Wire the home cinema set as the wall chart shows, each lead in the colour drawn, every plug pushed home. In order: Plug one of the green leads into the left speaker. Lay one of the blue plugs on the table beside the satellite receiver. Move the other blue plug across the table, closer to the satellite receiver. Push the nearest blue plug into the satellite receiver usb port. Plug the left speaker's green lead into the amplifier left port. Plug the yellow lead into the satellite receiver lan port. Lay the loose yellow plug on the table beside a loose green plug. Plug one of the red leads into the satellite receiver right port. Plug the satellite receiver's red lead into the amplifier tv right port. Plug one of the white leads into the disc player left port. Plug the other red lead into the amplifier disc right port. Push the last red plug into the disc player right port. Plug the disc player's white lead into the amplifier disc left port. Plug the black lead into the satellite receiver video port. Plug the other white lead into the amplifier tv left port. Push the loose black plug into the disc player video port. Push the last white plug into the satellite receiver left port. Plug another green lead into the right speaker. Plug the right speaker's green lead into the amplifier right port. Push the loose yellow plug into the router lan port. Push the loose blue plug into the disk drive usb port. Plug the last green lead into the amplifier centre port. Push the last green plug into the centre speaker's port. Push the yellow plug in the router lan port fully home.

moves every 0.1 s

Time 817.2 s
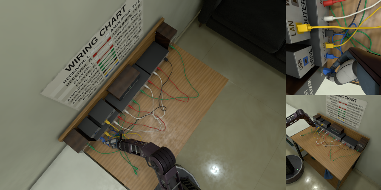C575 R443778248402515490513597518000t513531605i513548606m505538553r492536547l481535543e521695231

R493505514488500509500t501509497i502490496m500500501e495519508
R492505513488500509500t501511496i502489495e487517504
R490504510491500506500t501513495i502487495e484515501
R489504509495501503500t501514495i502486494e482512498
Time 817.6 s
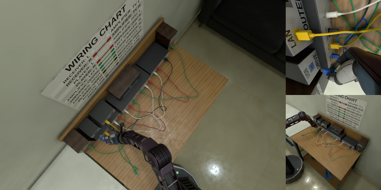C575 R439780254401502489501600502000t513531604i513548605m506538553r492536547l481535543e517702233

R492502506498501502500t502515494i503484493m500500499
Ri503484494
Rt501509497i502490497
Rt500507498i501492497
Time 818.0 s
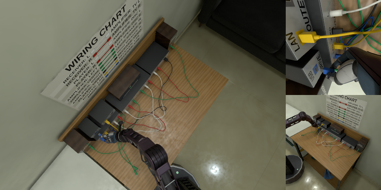C575 R437780256401500489500600500000t514531604i514548606m506538553r492536547l481535543e514704233

hold
Ri501491497m500500501
hold
R500499498
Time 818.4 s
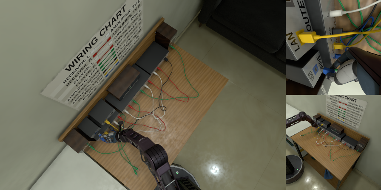C575 R437780256401500490500600500000t514531604i514548606m506538553r492536547l481535543e514704233

hold
hold
R500500499
hold
R499500500501499499500
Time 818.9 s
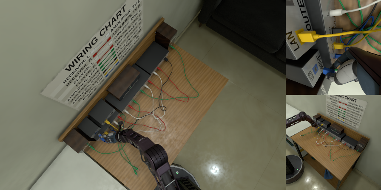C575 R437780256401500489500600500000t514530605i514548606m506538553r492536547l481535543e514704233

R498499502502496498500
R496499503502494497500
R495499504503493497500
R496499503503494498500
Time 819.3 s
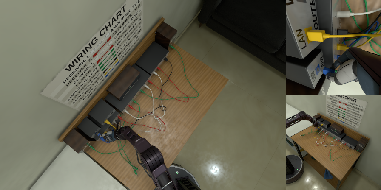C575 R435780258402504481504600504000t514530605i514548606m506538553r492536547l481535543e510705231

R498499501
hold
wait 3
R500499499
R499498500
